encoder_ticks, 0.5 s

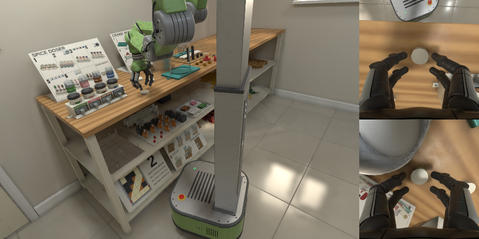R joints 22 15 44 32 144 111 7, 560 -389 899, 0 0 -100, -42 91 0, 48, tips 19 -32 147, 18 32 146, -18 32 147, -18 -32 147. L joints -40 -21 70 47 40 -118 -30, 389 -60 901, 0 0 -100, 34 94 0, 48, tips 18 32 146, 18 -32 146, -18 -32 146, -18 33 147. Torso joints 812. Base. Camera -243 852 1333, 36 -77 -53, -92 -37 -9
2296,2224,2550,2409,3687,3311,2128,48,19,-32,147,18,32,146,-18,32,147,-18,-32,147,1595,1813,2843,2579,2498,711,1703,48,18,32,146,18,-32,146,-18,-32,146,-18,33,147,812,0,0,2048

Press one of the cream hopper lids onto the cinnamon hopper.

2295,2230,2534,2408,3695,3296,2136,48,19,-32,147,18,32,147,-18,32,147,-18,-32,147,1598,1817,2829,2579,2490,725,1693,49,18,33,146,18,-32,146,-18,-32,146,-18,32,147,811,0,0,2048
